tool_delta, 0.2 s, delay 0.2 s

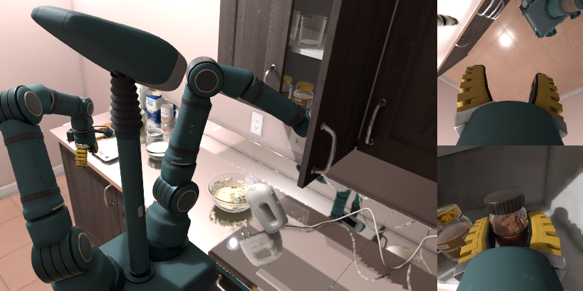R 407 477 1112, 62 1 78, 78 0 -62, 51. L -434 716 1090, -1 100 0, -9 0 -100, 69. Camera 1020, 2 51 86, 100 -5 0

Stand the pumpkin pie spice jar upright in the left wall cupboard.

R500500500500500500520 L500500500500500500499
